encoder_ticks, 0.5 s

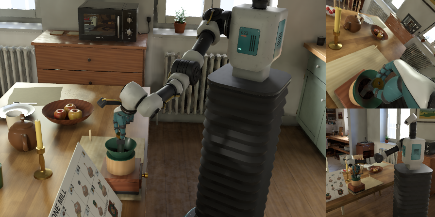R joints 58 -4 31 -32 -113 127, 563 -282 242, 1 -1 -100, -63 -78 0, 26, tips 15 25 124, 24 66 125, 6 66 125, -11 43 56, -22 42 51. Torso joints 458. Base. Camera 1534 464 902, -79 -46 -41, -52 85 4
2713,1998,2396,1689,764,3493,26,15,25,124,24,66,125,6,66,125,-11,43,56,-22,42,51,458,0,0,2048

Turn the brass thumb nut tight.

2500,1977,2779,1562,910,2964,41,15,18,124,24,74,125,6,75,125,-11,42,60,-22,41,54,458,0,0,2048
